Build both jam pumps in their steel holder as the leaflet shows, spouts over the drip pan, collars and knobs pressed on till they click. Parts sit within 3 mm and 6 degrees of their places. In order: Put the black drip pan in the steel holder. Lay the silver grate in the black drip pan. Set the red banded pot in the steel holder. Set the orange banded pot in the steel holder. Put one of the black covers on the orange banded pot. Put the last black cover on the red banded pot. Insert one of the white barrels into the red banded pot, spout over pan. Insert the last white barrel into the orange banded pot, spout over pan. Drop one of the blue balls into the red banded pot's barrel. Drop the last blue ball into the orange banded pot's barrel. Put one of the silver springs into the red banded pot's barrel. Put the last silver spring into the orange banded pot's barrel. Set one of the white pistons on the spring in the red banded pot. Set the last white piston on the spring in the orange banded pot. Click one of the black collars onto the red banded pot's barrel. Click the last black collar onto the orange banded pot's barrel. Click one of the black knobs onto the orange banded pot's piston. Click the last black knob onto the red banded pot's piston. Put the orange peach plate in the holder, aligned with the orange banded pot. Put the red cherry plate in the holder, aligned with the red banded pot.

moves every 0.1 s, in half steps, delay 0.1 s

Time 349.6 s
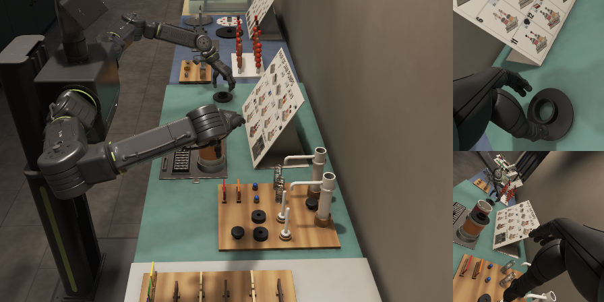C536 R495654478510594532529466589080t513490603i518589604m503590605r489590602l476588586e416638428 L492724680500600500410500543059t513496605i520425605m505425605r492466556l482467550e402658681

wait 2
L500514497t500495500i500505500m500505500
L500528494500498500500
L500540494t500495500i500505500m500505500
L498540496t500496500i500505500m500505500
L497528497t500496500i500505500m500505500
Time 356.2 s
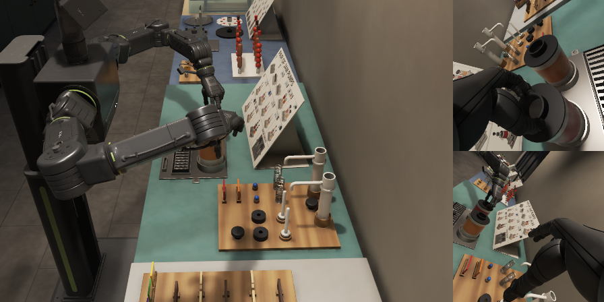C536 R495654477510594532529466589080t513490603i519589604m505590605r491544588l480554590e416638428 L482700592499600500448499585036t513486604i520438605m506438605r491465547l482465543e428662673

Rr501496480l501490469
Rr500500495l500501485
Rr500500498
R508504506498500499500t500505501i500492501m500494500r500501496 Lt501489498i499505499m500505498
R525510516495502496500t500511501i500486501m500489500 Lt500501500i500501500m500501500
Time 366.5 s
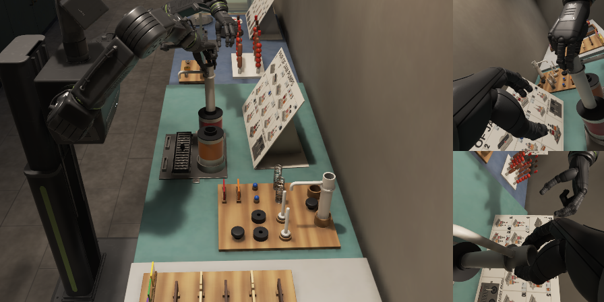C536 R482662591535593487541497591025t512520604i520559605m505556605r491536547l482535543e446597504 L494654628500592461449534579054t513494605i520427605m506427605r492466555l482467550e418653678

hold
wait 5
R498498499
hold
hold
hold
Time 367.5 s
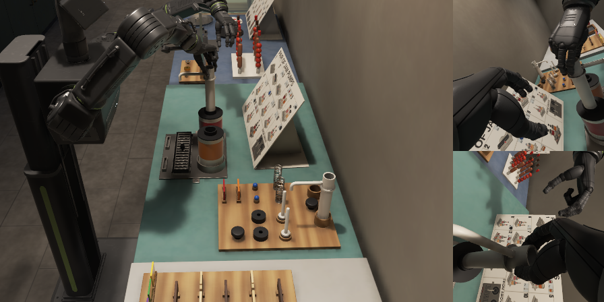C536 R483664592535593487541497591025t512520604i520559605m505556605r491536547l482535543e447598506 L494654628500592461449534579054t513494605i520427605m506427605r492466555l482467550e418653678

R498520496500498500500
R497544495498496499500
R498566496e516518519
R497576497500496500500e527530518
R497578497e538544514
R497578497e550560506
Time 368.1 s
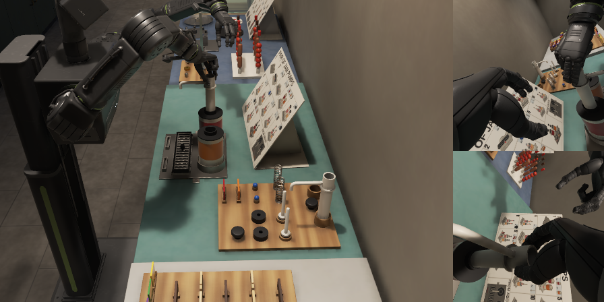C536 R483675592535593487539498592025t512520604i520559605m505556605r491536547l482535543e451602508 L494654628500592461449534579054t513494605i520427605m506427605r492466555l482467550e418653678

R497578497500500500500e551568504
R497576497e551574502
R497564497e545570499
R497548497e533556499
R497526497
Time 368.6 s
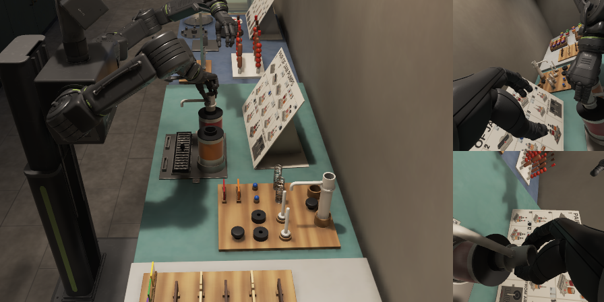C536 R483691592535593487538498592025t513520604i520559605m505556605r491536547l482535543e461617508 L494654628500592461449534579054t513494605i520427605m506427605r492466555l482467550e418653678

hold
hold
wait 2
R498502499t501514497i499492498m500494498
Rt501500500i500500501m500499500
Rt500499500i500501500m500501500
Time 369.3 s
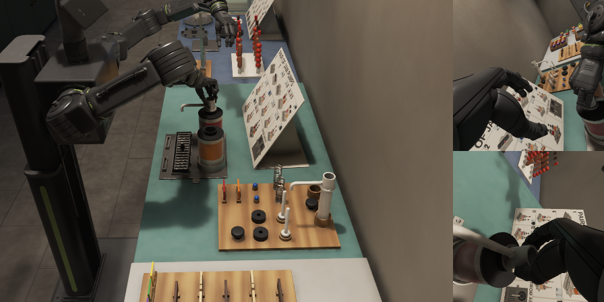C536 R482694592535593487538498592026t512519605i520559606m505557605r491536547l482535543e462618508 L494654628500592461449534579054t513494605i520427605m506427605r492466555l482467550e418653678

Rt500499500i500502500m500502500
Rt500499500i500502500m500502500
Rt500498500i500503500m500503500
Rt500492500i500507500m500508500r500498502l500500502
Rt500490500i500510500m500511500r500499503l500499503
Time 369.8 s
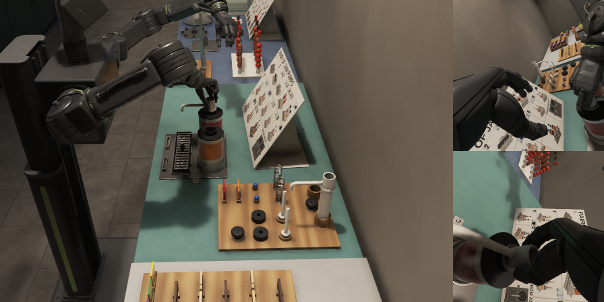C536 R482694592535593487538498592032t512516605i520563606m505560605r491536547l482535543e462618508 L494654628500592461449534579054t513494605i520427605m506427605r492466555l482467550e418653678

Rt500493500i500507500r500499506l501497503
Rr500499504l501499504
Rr500500503l500500503
Rr500500502
Rl500500501
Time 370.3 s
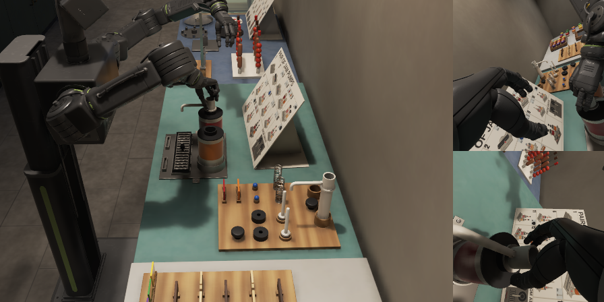C536 R482694592535593487538498592050t512508605i520571606m505570605r491534555l482533549e462618508 L494654628500592461449534579054t513494605i520427605m506427605r492466555l482467550e418653678

Rl501500501
Rr500500501
hold
R498486496r500499501l500500501
R498464496
R507444485
R523432467500504500500
R544436443498506499500
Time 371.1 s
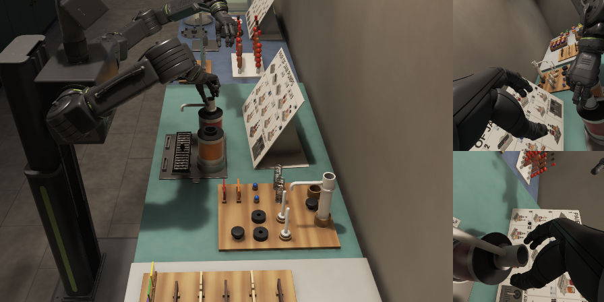C536 R484686590535593487539498592050t512508605i520571606m505570605r491533556l482533550e460614504 L494654628500592461449534579054t513494605i520427605m506427605r492466555l482467550e418653678

R563452420498508499500e487478429
R573470405497508497500e492490423
R578486399497508497500e494502421
R580494397498508496500e495510425
R580498397498508496500
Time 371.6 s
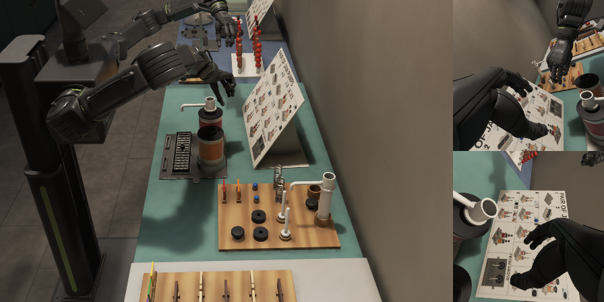C536 R500680570535592484544499590050t512508605i520571606m505570605r491533556l482533550e458612488 L494654628500592461449534579054t513494605i520427605m506427605r492466555l482467550e418653678

R580498397498508496500
R580500397497508497500
R580500397497508497500
R581500396497510497500e493520449
R580498397497510497500e492520457
